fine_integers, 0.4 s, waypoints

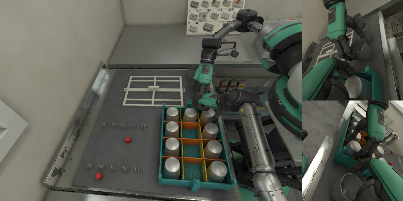R 366 -150 76, 0 0 -100, 26 97 0, 75, tips 15 1 125, 23 92 126, 6 92 125, -10 40 66, -21 39 59. L 362 -21 81, 2 1 -100, -49 87 0, 44, tips 15 -16 124, 24 -74 125, 6 -75 125, -10 -43 56, -22 -42 51. Base. Camera 533 397 624, 11 -66 -74, -99 -9 -7
36642,-15001,7603,4058,31107,57,7508,1518,145,12470,2343,9153,12555,637,9152,12527,-1006,3983,6553,-2127,3893,5929,36190,-2117,8139,-7969,30127,42,4393,1502,-1580,12425,2427,-7441,12529,624,-7505,12518,-1006,-4335,5570,-2207,-4191,5112,0,0,0

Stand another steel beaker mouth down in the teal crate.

36561,-15007,7372,4093,31169,49,6938,1518,545,12470,2343,8653,12555,637,8602,12527,-1010,3981,6492,-2117,3956,5848,36203,-2132,7960,-7971,30105,39,2899,1602,-2730,12325,2377,-6891,12479,624,-6905,12418,-1017,-4361,5545,-2170,-4195,5125,34,15,-1
